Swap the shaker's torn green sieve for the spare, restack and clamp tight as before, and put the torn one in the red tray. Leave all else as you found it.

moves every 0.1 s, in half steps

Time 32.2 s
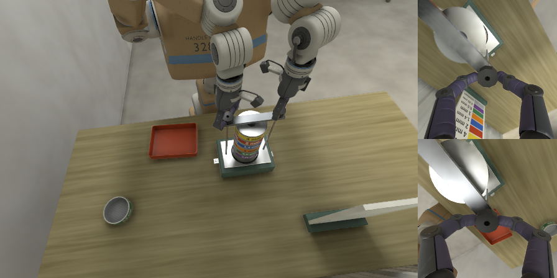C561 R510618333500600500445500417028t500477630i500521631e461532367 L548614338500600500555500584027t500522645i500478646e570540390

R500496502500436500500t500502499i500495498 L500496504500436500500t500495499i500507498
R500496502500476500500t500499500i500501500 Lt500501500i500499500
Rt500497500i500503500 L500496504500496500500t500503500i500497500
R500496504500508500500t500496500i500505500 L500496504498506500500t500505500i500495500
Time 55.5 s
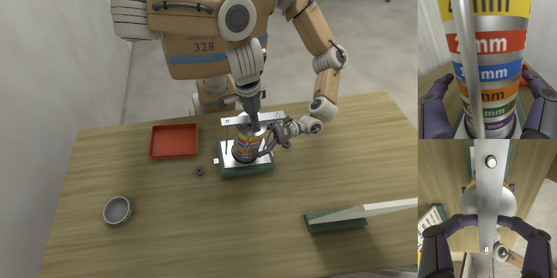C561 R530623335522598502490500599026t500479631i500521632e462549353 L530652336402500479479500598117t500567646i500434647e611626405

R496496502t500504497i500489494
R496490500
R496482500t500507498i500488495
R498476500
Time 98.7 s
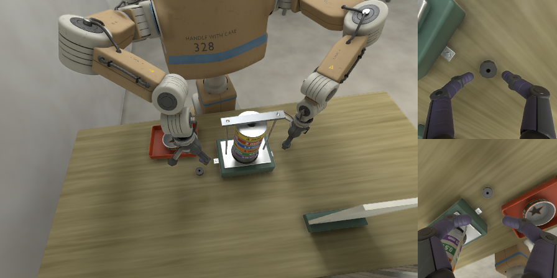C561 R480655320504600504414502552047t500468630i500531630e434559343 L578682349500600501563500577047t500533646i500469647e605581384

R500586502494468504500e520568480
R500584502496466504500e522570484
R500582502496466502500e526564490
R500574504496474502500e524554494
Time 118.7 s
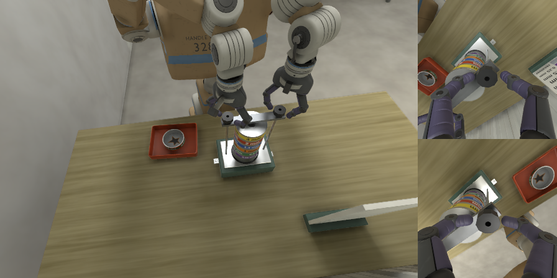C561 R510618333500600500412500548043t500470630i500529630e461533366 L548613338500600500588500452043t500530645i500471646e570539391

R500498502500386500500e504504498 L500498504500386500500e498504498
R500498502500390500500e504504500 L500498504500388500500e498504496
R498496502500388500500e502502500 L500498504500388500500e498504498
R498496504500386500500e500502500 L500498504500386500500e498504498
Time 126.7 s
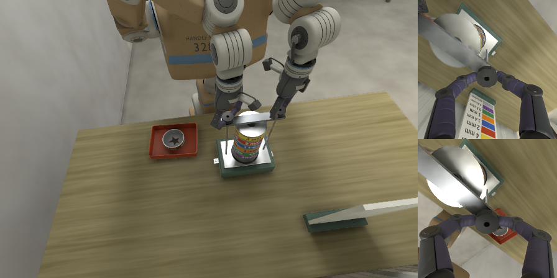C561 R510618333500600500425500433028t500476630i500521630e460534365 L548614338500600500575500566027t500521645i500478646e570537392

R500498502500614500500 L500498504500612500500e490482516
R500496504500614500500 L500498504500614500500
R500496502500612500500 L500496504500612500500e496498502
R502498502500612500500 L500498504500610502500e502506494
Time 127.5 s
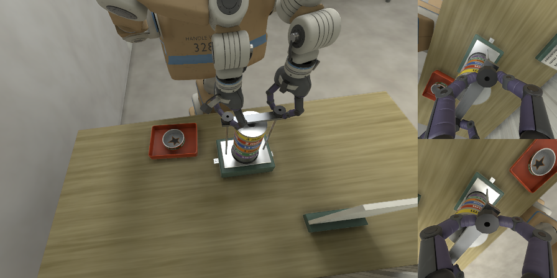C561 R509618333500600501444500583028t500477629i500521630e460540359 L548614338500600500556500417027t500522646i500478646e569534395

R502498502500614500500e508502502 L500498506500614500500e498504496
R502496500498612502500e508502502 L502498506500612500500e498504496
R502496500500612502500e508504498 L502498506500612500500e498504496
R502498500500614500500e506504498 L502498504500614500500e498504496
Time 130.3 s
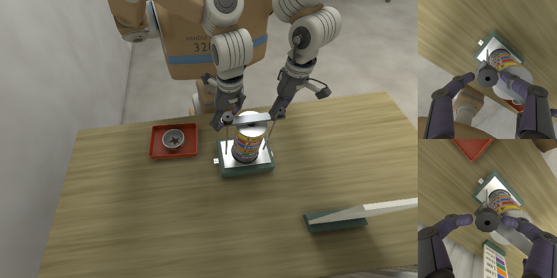C561 R510618333500600500559500581043t500470630i500529631e461533366 L548614338500600500441500419043t500530646i500471647e571539391

R498498502500386500500e504504500 L498498504500388500500e494504496
R500498502500388500500e504504496 L500498504500388500500e494504496
R500498502500390500500e502502498 L500498504500390500500e494504496
R500498502500390500500e504504498 L500500504500390500500e494502498
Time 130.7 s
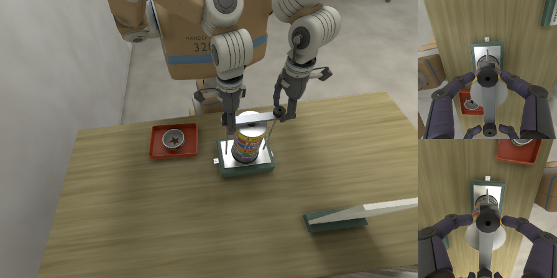C561 R510618333500600500478500598043t500470630i500529631e461533366 L548614338500600500521500402043t500530646i500471647e571539391

R498498502500388500500e502504498 L500498504500388500500e494502498
R498498502500388500500e502502498 L500498504500388500500e494504496
R500498502498388498500e502502498 L498498504500388500500e496504496
R500498502498388498500e502504498 L500498504500388500500e496504498
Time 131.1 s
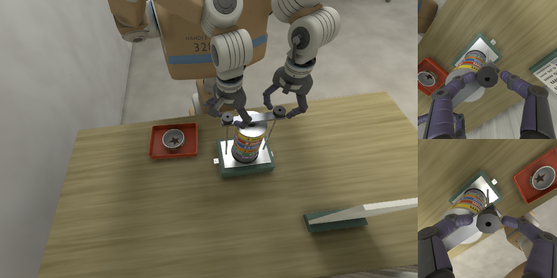C561 R510618333500600500413500548043t500470630i500529631e461533366 L548614338500600500587500451043t500530646i500471647e570539391

R498498504500386500500e504504498 L500498504500386500500e496504496
R498496504500386500500e506504498 L500498502500386500500e496504498
R500498502500386500500e504504498 L500500502500386500500e496504496
R500498502500388500500e504504498 L500500504500388500500e498506496
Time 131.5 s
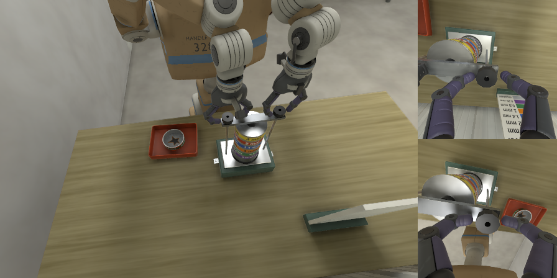C561 R510618333500600500406500466043t500470630i500529631e461533366 L548614338500600500594500533043t500530646i500471647e570539391

R498498502500390500500e504504498 L498498504500388500500e498502498
R498498502500386500500t500506500i500494500e502502498 L500498504500386500500t500495500i500505500e498504500
R500498502500388500500i500490500 L500498504500388500500t500489500e498504498
R500498504500394500500i500495500 L500498504500394500500i500505500
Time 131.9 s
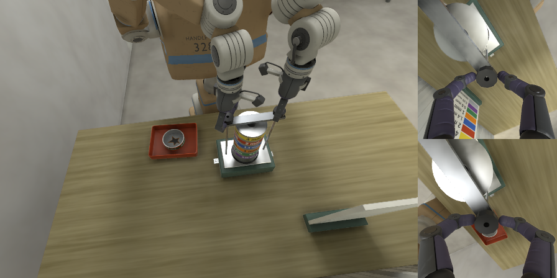C561 R510618333500600500454500411035t500474630i500525631e461532367 L548614338500600500547500589035t500526646i500474647e570539391

R498496504500434500500t500498500i500495500 L500496504498434500500t500496500i500505500e498504496
R498498502500478498500t500500499i500496498 Li500502500
Rt500505497i500489495 L498498502500496500500t500492497i500513496
Rt500511495i500483491 Lt500484494i500523491
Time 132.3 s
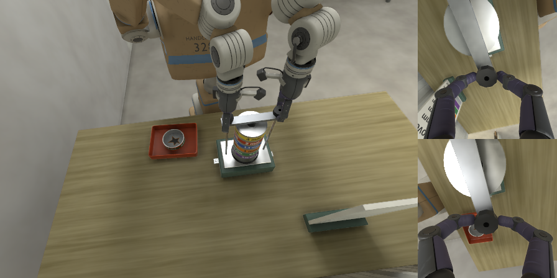C561 R510618333500600500481500402031t500474630i500522630e462531368 L548614338500600500518500598029t500522646i500477647e570540390

R498496504t500511495i500482491 Lt500480492i500529488
R498496504500508500500t500512494i500481489 L500498504500508500500t500477490i500531486
R498496504500546500500t500514493i500477487 L500496504498548500500t500476489i500533484
R498496504500590500500 L500496504498590500500
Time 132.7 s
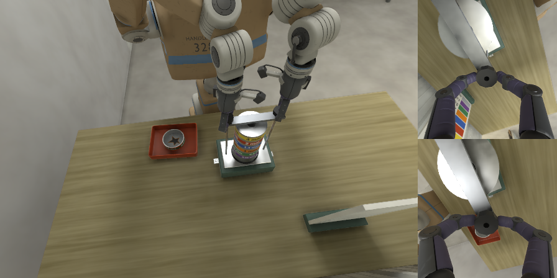C561 R510618333500600500467500406029t500476629i500521630e461532368 L548614338500600500534500594027t500521645i500478646e571539391

R498496504500608500500t500516493i500475486 L498496504500608500500
R498496504500614500500i500475487 L498496504500612500500t500476489i500534483
R498496506500616500500t500515493i500476487 L498496504500614500500e486484514
R500496506500616502500t500514494i500477488 L498496504500614500500
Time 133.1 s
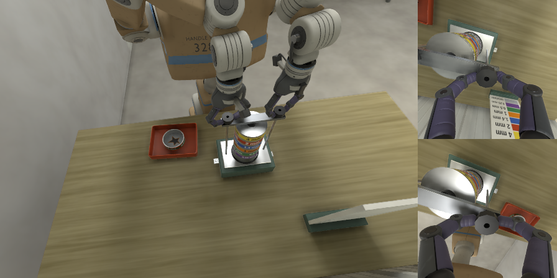C561 R510618333500600500405500470028t500477629i500522630e460535364 L548614338500600500596500529027t500521645i500478646e569535394

R500496506500616500500 L498496504500614500500e492498500
R500496506500616500500t500512494i500478489 L498496506500612500500e498506494
R502496506500614500500i500479489 L498496506500612500500e498506494
R502496504500612502500t500511495i500480490e510516490 L500496506500612500500e496506496
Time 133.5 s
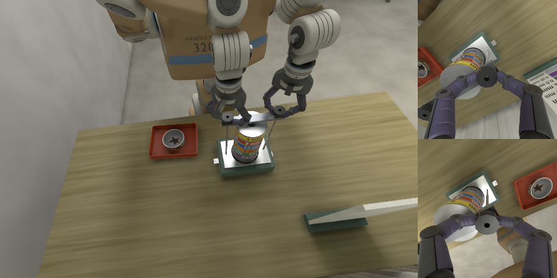C561 R509618333500600500415500552029t500477630i500522631e459539360 L548614338500600500584500446027t500521645i500478646e569534395

R502496504500614500500e510508498 L500496506500612500500e496506496
R504496504500614500500e508506500 L500496506500610500500
R504496504500614500500t500510495i500480490e510506500 L500496506500612500500e496504496
R504498502500614500500e510504500 L500496506500612500500t500474489i500535483e500508492
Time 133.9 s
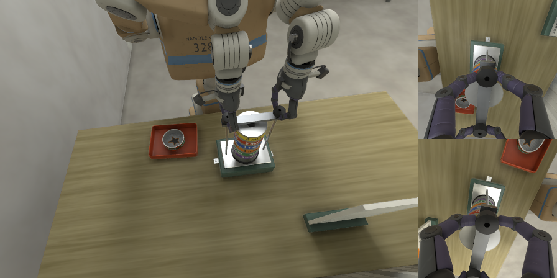C561 R509618334500600500483500599029t500477630i500522631e459540359 L548614338500600500516500401027t500521645i500478646e568534395

R504498502500614500500e510502502 L502496506502612500500
R504496500500614500500e510502502 L502496506500612500500e496504496
R504496500500616500500e510506500 L502498506500612500500e502506494
R502498500500614500500e508506498 L502498504500612500500t500475489i500533484e500506494
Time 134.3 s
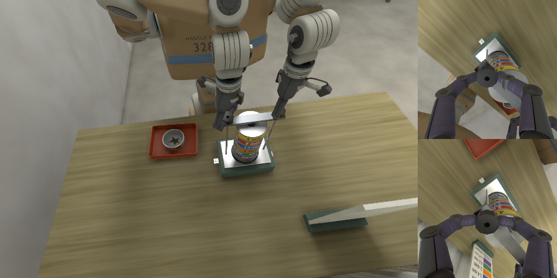C561 R509618334500600500562500578029t500477630i500522631e460540359 L548614338500600500437500422027t500522646i500478646e569535395

R502498498500616500500e508502500 L502496504500614500500e498504496
R502496498500616500500e508502502 L502496504500612500500
R502496498500614500500e506502500 L502498504500612500500t500476489i500532485e498502496
R500498498500616500500e506504498 L502498504500614500500e498506494
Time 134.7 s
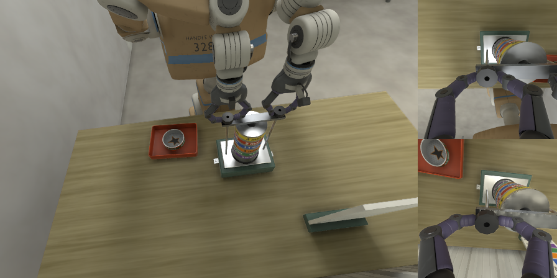C561 R510618334500600500599500516029t500476630i500522631e460540359 L548615338500600500401500486027t500521646i500478646e568534395

R500498498500618500500e506504498 L502496504500612500500e498506494
R498498498500618500500e504502500 L502496504500614498500
R498498498500614500500 L502498502500612500500
R496496500500606500500t500509496i500484492e504506496 L502496502500604500500t500481493i500525490
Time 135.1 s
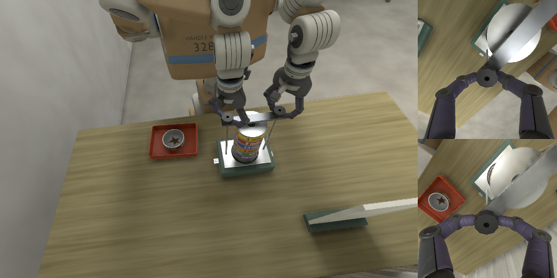C561 R510619334500600500576500435029t500476630i500522631e460541359 L548615338500600500425500566027t500521645i500478646e568533396

R496496500500566500500t500503499i500494498 L500496502500562500500t500493498i500509497
R496496500500526500500t500499500i500501500 L500494504500524500500t500501500i500499500
R496496500500506500500t500497500i500503500 Lt500503500i500497500
R496496502500494500500t500495500i500505500 L500496502498492500500t500505500i500496500
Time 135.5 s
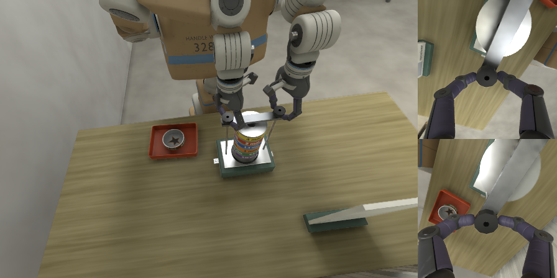C561 R510618333500600500554500416033t500474630i500523631e460541359 L548614338500600500447499585031t500524646i500475646e567532397

R498496502500454500500t500494501i500507500 L500496502498452500500t500506500i500495500
R498498502500412500500t500496500e504484514 L500498502500410500500t500505500i500496500
R500498504498390500500t500499500i500503500 L498498504502390500500
R500496504500386500500t500501499 L498498504500386500500
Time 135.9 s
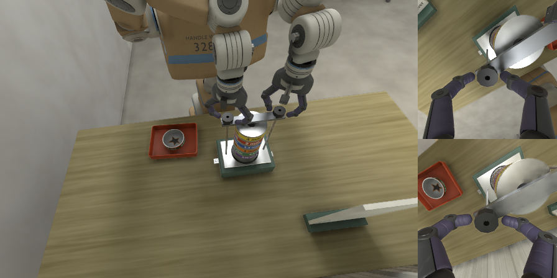C561 R510618333500600500594500467044t500469630i500530631e460537361 L548614338500600500406500534042t500530646i500471646e569534395

R498498502500388500500t500502500 L500498504500386500500
R498498502500388500500 L500498502500386500500
R498498502500386500500e506486520 L500498502500386498500
R500498502500388500500 L500498504500388498500
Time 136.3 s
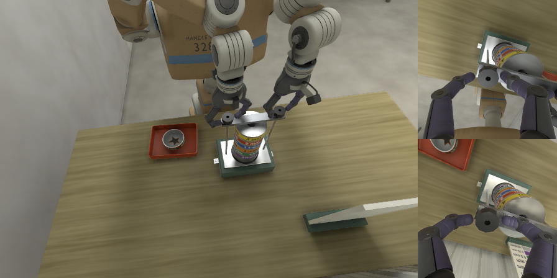C561 R510618333500600500587500550043t500470630i500530631e461534365 L548614338500600500413500450042t500530646i500471646e570537392

R498498504500388498500e502498504 L498498504500390500500
R500496504500388498500e500504494 L498500504500390500500e496512490
R498498502500386500500e502506494 L500500504500386500500e494504496
R498498502500390500500 L500498504500388500500e494502498
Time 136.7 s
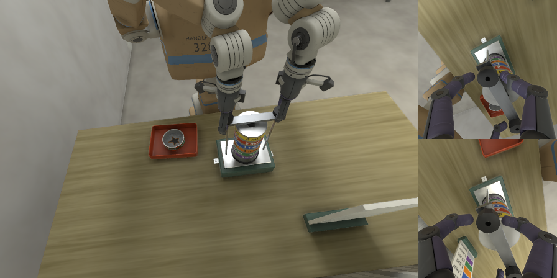C561 R510619333500600500520500598042t500471630i500530631e461533366 L548614338500600500480500402042t500530646i500471646e571540391

R500498504500388500500e504502500 L500498504500388500500e494504496
R500496502498388500500e504506494 L500498504500390500500e494504496
R500498502498388500500e502506496 L500498502500388500500e494504498
R498498502500388500500e504504498 L500498502500388500500e494504498
